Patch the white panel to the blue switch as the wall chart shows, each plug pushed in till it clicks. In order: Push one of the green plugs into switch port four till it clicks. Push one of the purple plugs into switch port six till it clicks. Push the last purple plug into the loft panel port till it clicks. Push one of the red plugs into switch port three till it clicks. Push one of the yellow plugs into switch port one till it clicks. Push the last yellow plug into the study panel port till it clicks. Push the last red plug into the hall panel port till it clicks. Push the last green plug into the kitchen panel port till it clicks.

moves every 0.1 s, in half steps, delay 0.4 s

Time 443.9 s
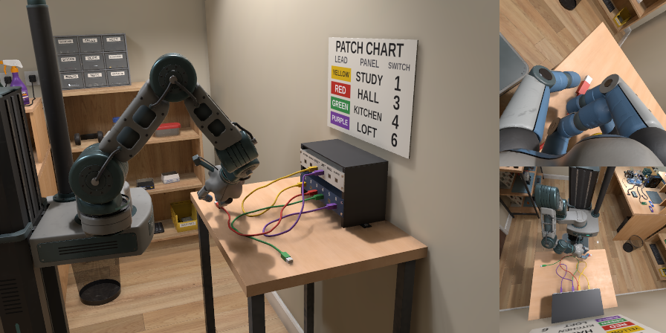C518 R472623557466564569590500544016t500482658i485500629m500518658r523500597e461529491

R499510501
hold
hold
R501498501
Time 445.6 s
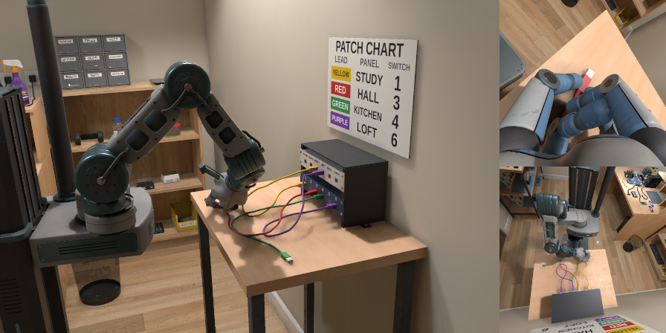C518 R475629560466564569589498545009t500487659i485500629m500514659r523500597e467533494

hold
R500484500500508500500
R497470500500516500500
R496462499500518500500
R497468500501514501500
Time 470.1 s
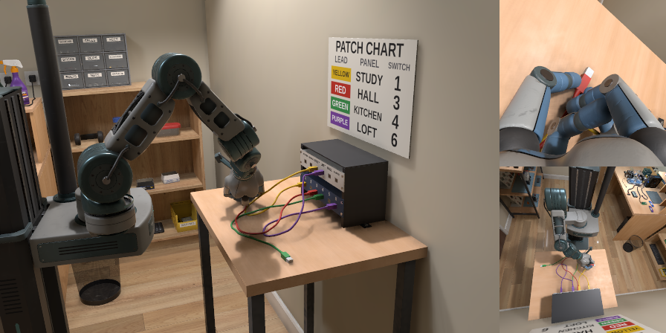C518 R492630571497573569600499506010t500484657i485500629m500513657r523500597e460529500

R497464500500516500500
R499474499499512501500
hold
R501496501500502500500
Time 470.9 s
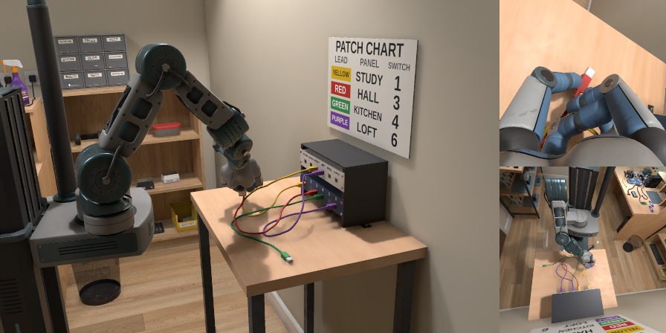C518 R492622571505573568600499494010t500485657i485500629m500514657r523500597e452523498

R523454472514520500500e466490469
R529448469516524498500e461490466
R532448469517528497500
R533450468517530497500
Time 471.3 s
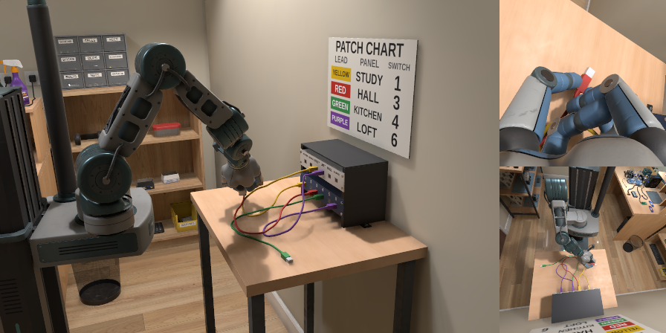C518 R493621571506572569600499492010t500485657i485500629m500514657r523500597e451523498

R536454465515532495500
R538458462515534495500
R538464462513536495500
R540470460510538495500
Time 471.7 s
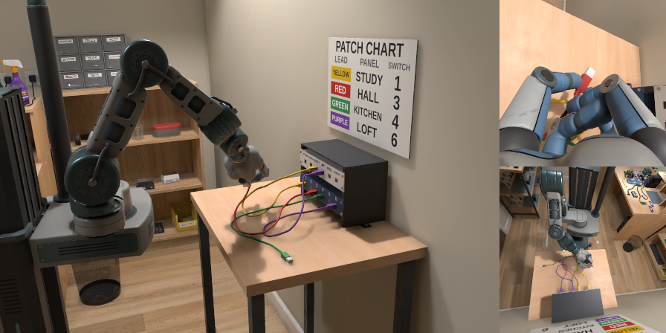C518 R499610565520564574597499475010t500485657i485500629m500514657r523500597e444520491

R540476463507540496500
R540482463506540497500
R543486463503542497500
R544488462500542500500
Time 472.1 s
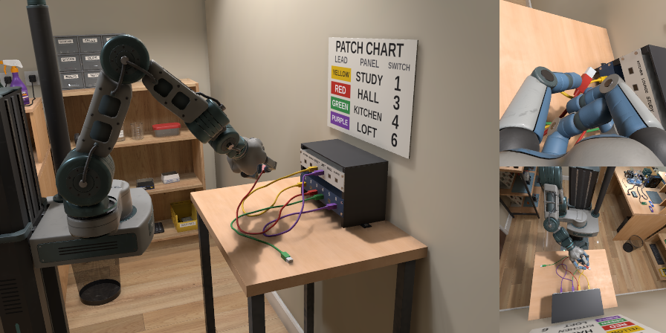C518 R507601557540556573588500452010t500485657i485500629m500514657r523500597e436518487

R544490462497540503500
R547492462495540506500
R547494462493540510500
R547496464492538512500
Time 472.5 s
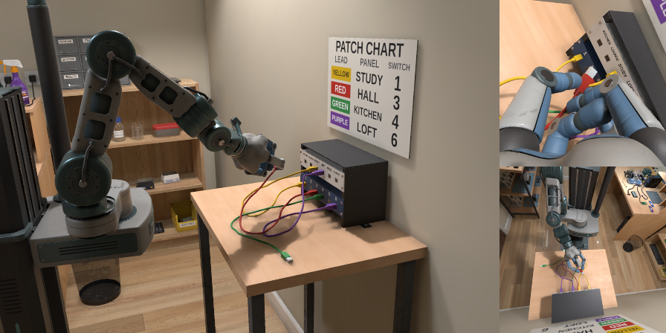C518 R516597549561552561571500429010t500485657i485500629m500514657r523500597e430515487

R546500469491534516500
R546506474491530522500
R541510486491520522500
R532512498491510522500
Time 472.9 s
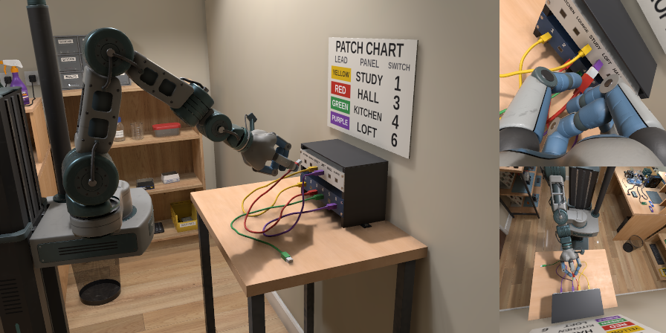C518 R526596540573556540548501412010t500485657i485500629m500514657r523500597e428514489

R527512503494504521500
R524512506495502520500
R522514509494500519500
R517512508493500516500
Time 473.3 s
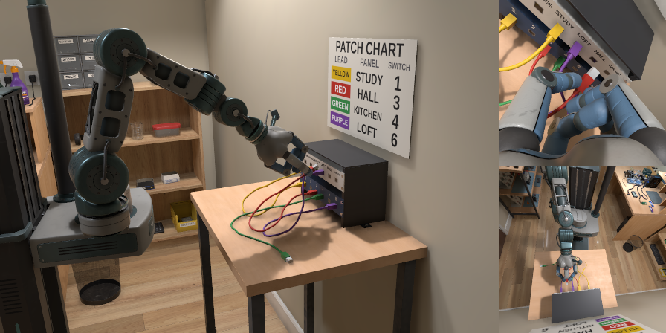C518 R535597534571567522529501404010t500485657i485500629m500514657r523500597e434515492

R511508505496500510500
hold
hold
hold
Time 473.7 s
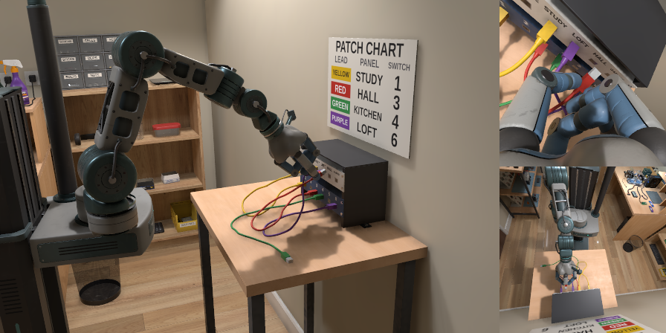C518 R540600535560578517527501404010t500485657i485500629m500514657r523500597e443517496

R500488503499498504500
R500478506498494511500t500498501m500501501
R499476513496492516500
R496482519496490516500
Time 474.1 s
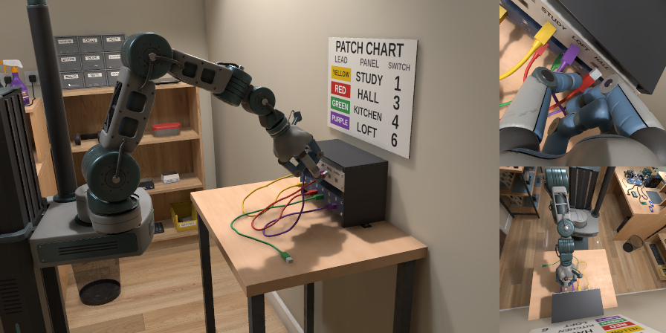C518 R541601535557581516527500404009t500486657i485500629m500513657r523500597e445517497

R492490526496490516500
R491494530495492514500e519512515
R491498530496492513500
R492500526498492511500
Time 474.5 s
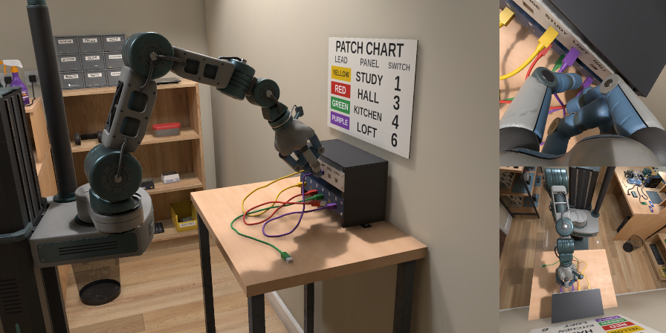C518 R541597537551585517530501405009t500485657i485500629m500513657r523500597e447517497

R496500516
R499500507497500503500
hold
R500500500500500500500
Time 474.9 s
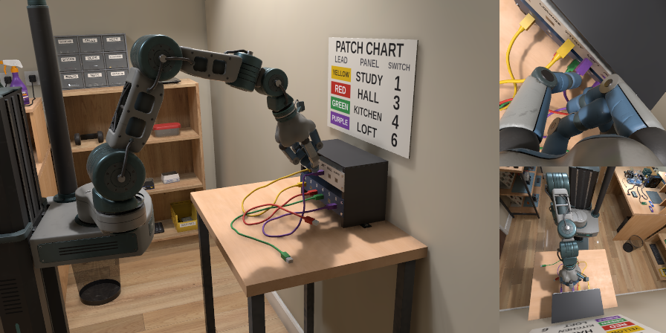C518 R539596542541590517536501407010t500484658i485500629m500513658r523500597e450519500

hold
hold
Rt500498500m500504500
hold
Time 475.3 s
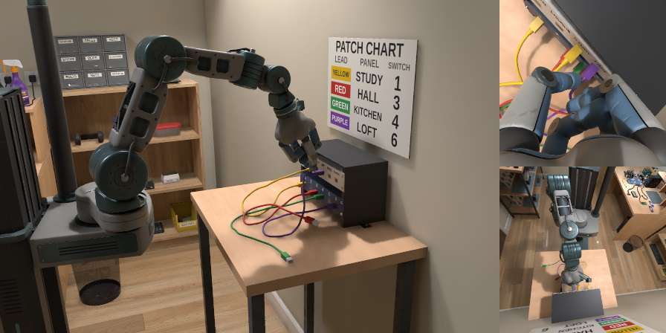C518 R539596545537591516538501407010t500484658i485500629m500513658r523500597e452519502

hold
Rm500502500
hold
hold
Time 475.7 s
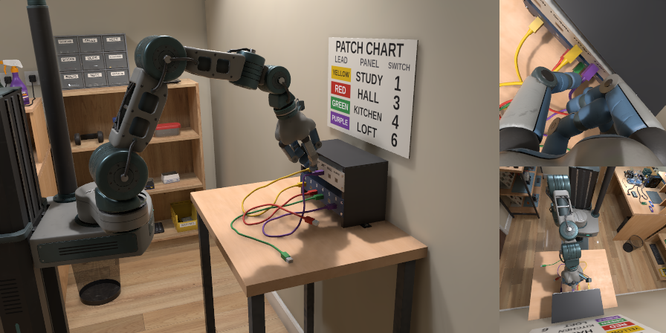C518 R539596545537591517538502407011t500484658i485500629m500514658r523500597e452519501

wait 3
R484494493500512500500
R470488485500526500500
R462488479500538497500
R465494473500546494500
R475504471500550494500
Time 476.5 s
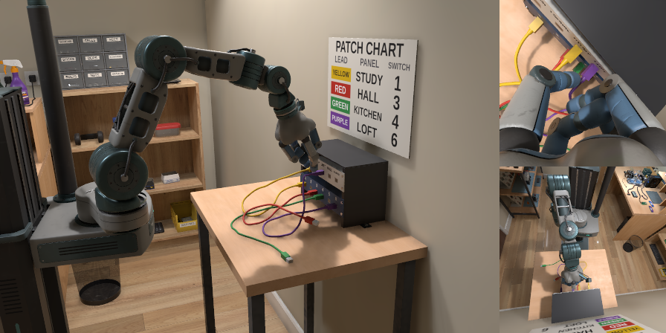C518 R539596544537591517538502407016t500482658i485500629m500518658r523500597e452519501

R483512468498552493500
R490518466497552492500
R492516468495554490500
R490516466495554490500
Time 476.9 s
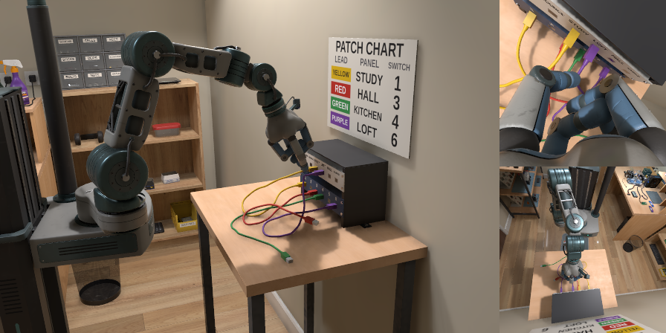C518 R532594540542590507514502401016t500482658i485500629m500518658r523500597e445517500

R492516468494554492500
R492518468494552492500
R493516472493548493500
R495514476494540495500
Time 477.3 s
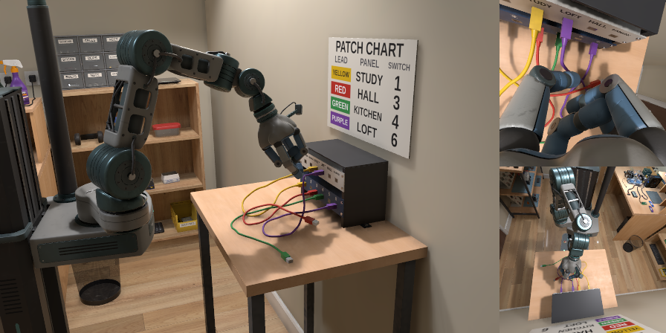C518 R529597533547588489476501403016t500482658i485500629m500518658r523500597e444516503

R497510483496528496500
R498504490497516497500
hold
R500500500
